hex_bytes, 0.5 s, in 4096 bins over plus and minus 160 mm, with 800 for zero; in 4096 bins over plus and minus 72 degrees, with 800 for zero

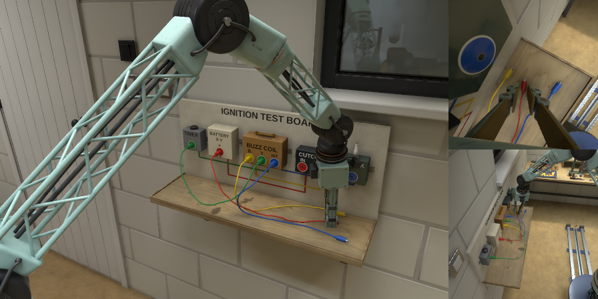R 321 678 1001, 11 98 14, -12 16 -98, 23. Camera 706, -1 39 92, 100 3 0

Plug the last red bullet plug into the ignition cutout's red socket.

7FF7FB8047FC7FC7FFFF5
